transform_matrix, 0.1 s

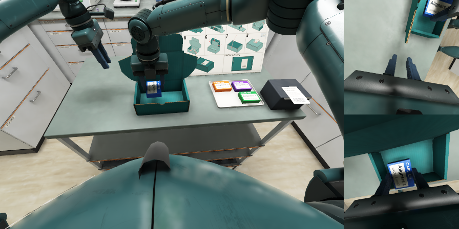R 511 27 979, 10 -1 -100, 1 -100 1, 55. L 584 194 1042, 0 -17 -99, -100 -1 0, 26. Base. Head -5 52. Camera 104 -6 1321, 61 -5 -79, -9 -100 0
right matrix: 0.995 0.010 0.097 0.511 0.011 -1.000 -0.009 0.027 0.096 0.010 -0.995 0.979; gripper: 0.055
left matrix: 0.015 -1.000 0.001 0.584 -0.985 -0.015 -0.170 0.194 0.170 0.001 -0.985 1.042; gripper: 0.026
base: 0.000 0.000 0.000
head: -0.089 0.907

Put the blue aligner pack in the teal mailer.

right matrix: 0.995 0.014 0.101 0.512 0.014 -1.000 -0.002 0.037 0.101 0.004 -0.995 0.978; gripper: 0.053
left matrix: 0.015 -1.000 0.001 0.584 -0.985 -0.015 -0.170 0.193 0.170 0.001 -0.985 1.042
head: -0.088 0.906
